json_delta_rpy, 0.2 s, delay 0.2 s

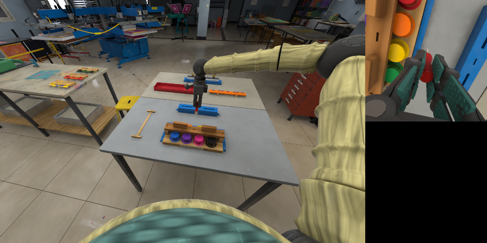R 793 -153 203, 1 0 -100, 97 -26 1, 13. Base. Head -4 43. Camera 133 -7 680, 72 -6 -69, -8 -100 0

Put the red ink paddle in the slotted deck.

{"arm": {"position": {"x": -41.5, "y": 11.0, "z": -0.3}, "grip": 0.06}}
